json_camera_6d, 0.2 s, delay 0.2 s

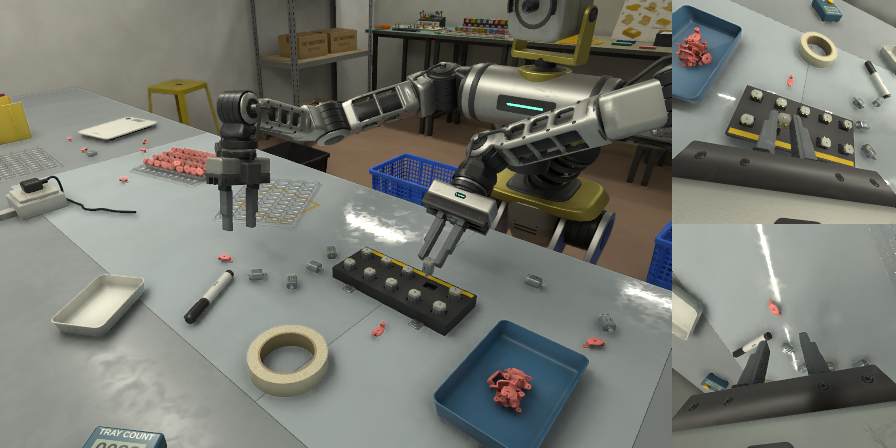R -181 -3 857, -3 98 18, 66 -11 74, 42. L 158 53 748, -51 84 -18, -78 -36 51, 18. Base. Camera 486, -2 -88 -48
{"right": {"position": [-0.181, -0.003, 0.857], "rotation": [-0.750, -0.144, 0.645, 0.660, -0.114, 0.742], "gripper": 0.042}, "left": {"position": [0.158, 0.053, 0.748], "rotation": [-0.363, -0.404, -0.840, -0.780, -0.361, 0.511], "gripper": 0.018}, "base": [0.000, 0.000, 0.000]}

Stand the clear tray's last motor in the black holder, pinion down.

{"right": {"position": [-0.181, -0.003, 0.857], "rotation": [-0.750, -0.145, 0.645, 0.660, -0.114, 0.742], "gripper": 0.042}, "left": {"position": [0.164, 0.073, 0.759], "rotation": [-0.446, -0.439, -0.780, -0.738, -0.312, 0.598], "gripper": 0.000}, "base": [0.000, 0.000, 0.000]}
